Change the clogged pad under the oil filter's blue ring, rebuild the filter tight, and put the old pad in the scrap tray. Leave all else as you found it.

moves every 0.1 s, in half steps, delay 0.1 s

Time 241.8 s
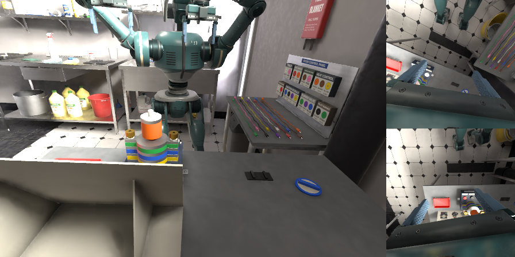C527 R427503440500600500598500522110e379465496 L506507464500600500597500523110e568465504

hold
R500506500 L500506500
R500520500e500518500 L500520500e500518500
R500536500e500536500 L500536500e500536500
R500548500e500546500 L500548500e500546500
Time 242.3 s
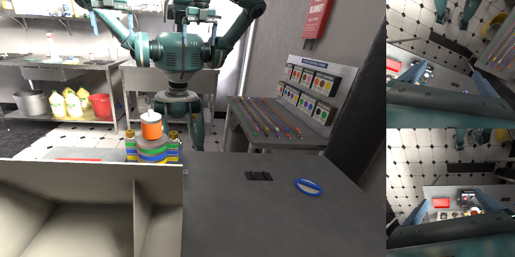C527 R427508440500600500598500522110e379468496 L506512464500600500597500523110e568468504

R500548500e499546499 L500548500e501546499
R500544500e500544500 L500544500e500544500
R500530500e503536500 L500530500e497538503
hold
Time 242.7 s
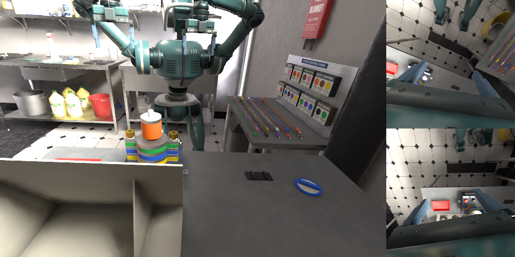C527 R427516440500600500598500522110e379477496 L506520464500600500597500523110e568477504

hold
hold
hold
hold
B501499500
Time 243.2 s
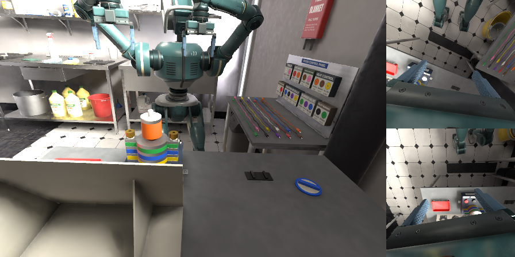C527 R427516440500600500598500522110e379478496 L506520464500600500597500523110e568478504

B508495502
B519489505
B532483508
B542477511
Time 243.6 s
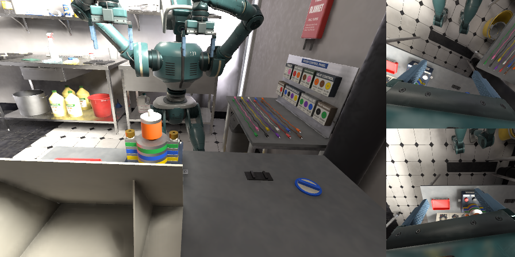C527 R426516429500600500597500524110e378478487 L504520455500600500597500524110e566478497

B550472513
B555469514
B556469515
B555470515
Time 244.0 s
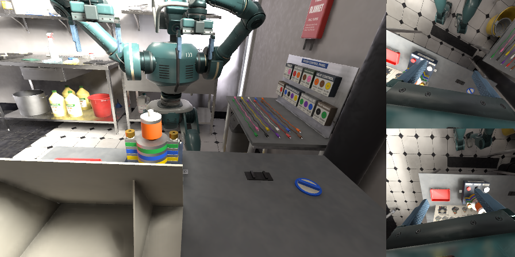C527 R423516405500600500596500527110e373478459 L501520433500600500596500528110e561478477

B550473513
B542477511
B532482508
B521488505
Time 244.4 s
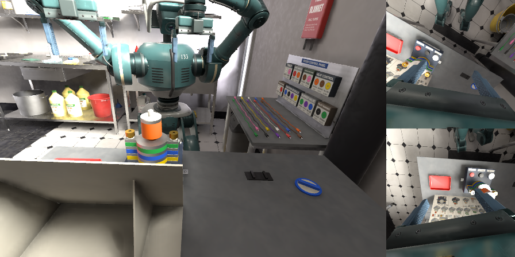C527 R423516383500600500595500530110e371478435 L499520414500600500595500531110e558478459

hold
hold
hold
hold
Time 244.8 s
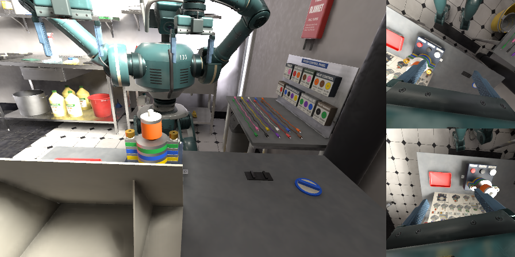C527 R423516381500600500595500531110e371478433 L499520412500600500595500531110e558478457

hold
hold
hold
hold
R499500499500502500500
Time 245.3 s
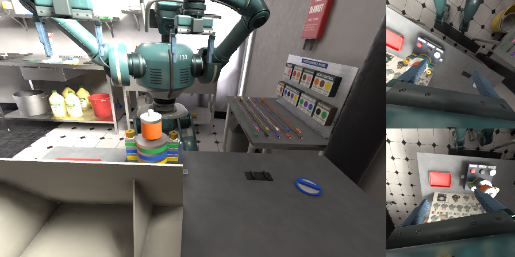C527 R423516381500600500595500531110e371478433 L499520412500600500595500531110e558478457

R494498500499506499500
R487496501499510499500
R480494502497516497500
R475492499497522497500
